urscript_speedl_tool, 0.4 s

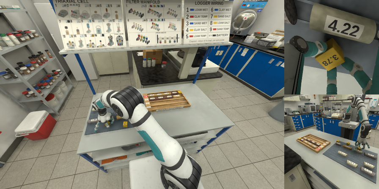R -305 761 448, 0 100 0, 88 0 -48, 35, tips 0 -26 146, 103 -33 137, 14 21 146, -15 21 146, -105 -34 136. Base. Camera 1663, 0 68 74, 100 0 0

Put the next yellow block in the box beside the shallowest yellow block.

speedl(in_tool([-0.001, 0.000, -0.004, 0.00, 0.00, 0.00]), a=5)
rq_move(222)
set_thumb([0.000, 0.000, 0.000])
set_index([-0.022, 0.007, 0.013])
set_middle([0.000, 0.000, 0.000])
set_ring([0.000, 0.000, 0.000])
set_little([0.020, 0.006, 0.012])
set_base([0.000, 0.000, 0.000])
